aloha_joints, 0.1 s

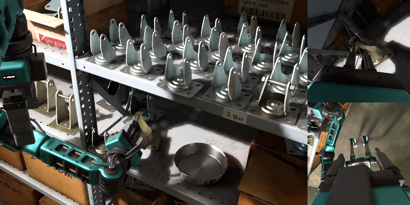R joints 120 22 -85 102 -59 99 -96, 345 -34 347, 0 0 -100, 0 -100 0, 94. L joints 39 4 -51 59 -57 -104 -140, 572 246 81, 42 91 0, 51 -24 -83, 22. Torso joints 136. Camera 450 -533 684, 19 82 -55, 97 -23 1
[0.680, 0.073, -0.887, 1.030, -0.996, -1.810, -2.446, 0.23, 2.093, 0.379, -1.483, 1.787, -1.031, 1.725, -1.669, 1.00, 0.136]

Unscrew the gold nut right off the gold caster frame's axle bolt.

[0.710, 0.095, -0.966, 1.019, -0.926, -1.841, -2.799, 0.08, 2.091, 0.379, -1.485, 1.790, -1.032, 1.722, -1.668, 1.00, 0.137]
